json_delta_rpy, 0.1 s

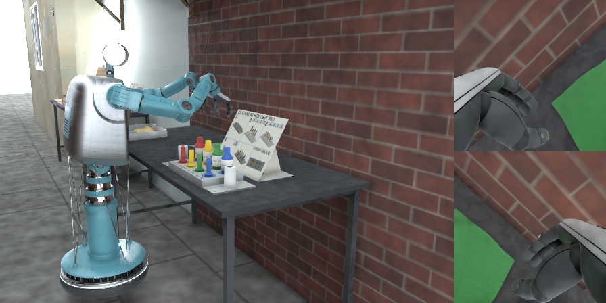R 680 -130 210, 0 0 -100, 100 -1 0, 33, tips 15 23 125, 21 71 125, 4 71 125. L 682 71 211, 1 0 -100, -100 0 -1, 33, tips 15 -23 124, 21 -71 125, 4 -71 125. Base. Camera -444 -2185 532, 48 85 -22, 87 -49 0

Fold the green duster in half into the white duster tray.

{"right": {"position": {"x": 1.6, "y": -1.8, "z": -7.4}, "grip": 0.35}, "left": {"position": {"x": 1.3, "y": -0.4, "z": -7.5}}}
